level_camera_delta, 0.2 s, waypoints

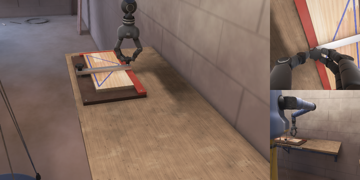R -26 553 1377, -1 100 1, -100 -1 6, 30, tips 0 -27 176, 15 28 178, -15 24 177. Base. Camera 1475, 1 48 88, 100 -2 0

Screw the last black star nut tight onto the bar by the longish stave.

R503500498500500500485t500522492i500477492m500488497 B500500500
